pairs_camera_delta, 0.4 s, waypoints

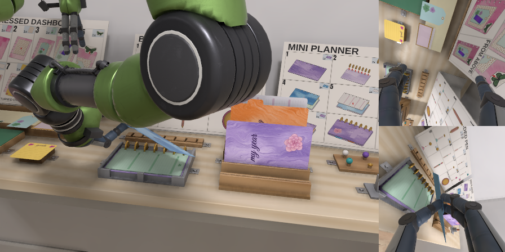R -140 -5 827, 54 -1 84, 35 -91 -24, 0, tips 0 -6 143, 12 6 146, -12 6 146. L -323 -232 1118, 6 94 33, -5 -32 94, 126, tips 0 75 145, 12 -74 147, -12 -74 147. Base. Camera 434, 3 -94 -35

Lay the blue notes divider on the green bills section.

R: position x=-7 y=+47 z=+17 rotation rx=+1.2 ry=-20.4 rz=-21.8 thumb thumb_x=+0 thumb_y=+23 thumb_z=-14 index index_x=+0 index_y=-23 index_z=-13 middle middle_x=+0 middle_y=-23 middle_z=-13 | L: position x=+1 y=+0 z=+0 | base forward=+0 left=+0 turn_left=+0.0
